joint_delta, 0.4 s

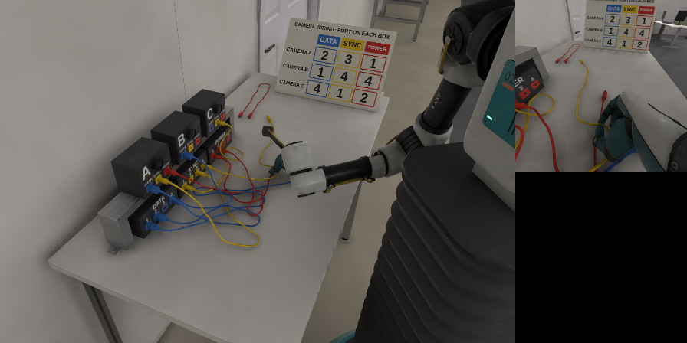R joints -10 17 94 -31 -92 148, 316 -479 13, 40 -37 -84, -68 -73 0, 0, tips 19 36 106, 19 50 108, 7 44 65, -10 42 58, -22 41 52. Torso joints 452. Base. Camera 550 410 722, -16 -77 -62, -98 19 1

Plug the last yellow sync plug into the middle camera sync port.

R571533415535516497501t499504498i501494496m500500500r500500500l501500500
